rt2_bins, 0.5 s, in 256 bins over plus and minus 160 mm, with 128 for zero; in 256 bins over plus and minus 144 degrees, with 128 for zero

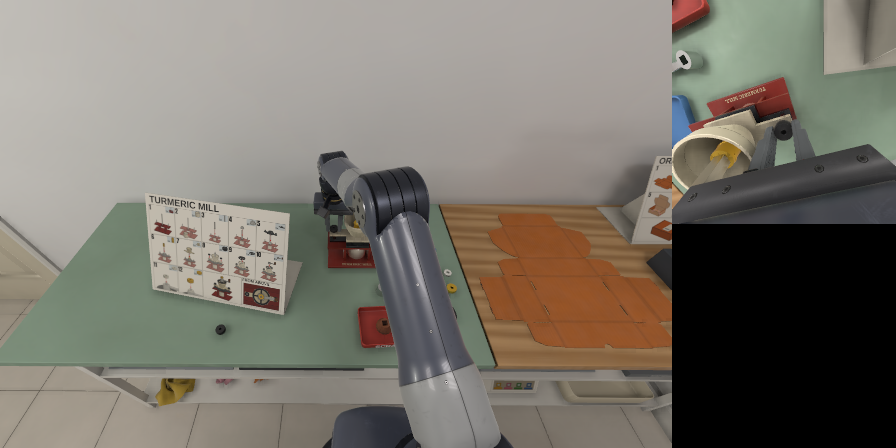R 639 234 134, 1 0 -100, -8 100 0, 24. Base. Camera 22 163 781, 70 7 -71, 11 -99 0

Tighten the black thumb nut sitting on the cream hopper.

0 128 128 128 128 128 73 231 128 128 128
